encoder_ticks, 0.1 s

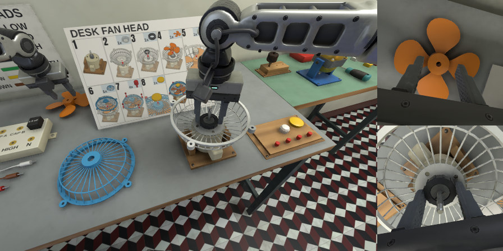R joints 100 21 -95 98 -81 87 81, 421 -36 121, 1 0 -100, 9 100 0, 47. L joints 101 51 -122 57 101 -58 26, 589 477 55, 29 11 -95, 37 -93 1, 50. Torso joints 360. Base. Head 2 47. Camera 120 3 413, 68 3 -73, 4 -100 0
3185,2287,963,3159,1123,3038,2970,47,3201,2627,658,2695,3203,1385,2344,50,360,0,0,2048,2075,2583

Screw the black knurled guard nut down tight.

3194,2289,952,3161,1131,3026,3288,37,3201,2627,658,2696,3203,1385,2344,50,360,0,0,2048,2074,2583
